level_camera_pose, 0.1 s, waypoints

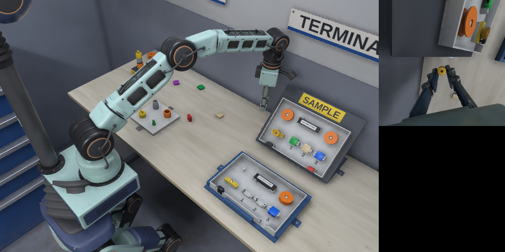R 285 811 966, 0 100 0, -30 0 -95, 24. Base. Camera 905, -1 69 72, 100 1 0
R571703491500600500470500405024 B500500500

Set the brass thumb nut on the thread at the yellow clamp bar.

R567701483500600500499500400001
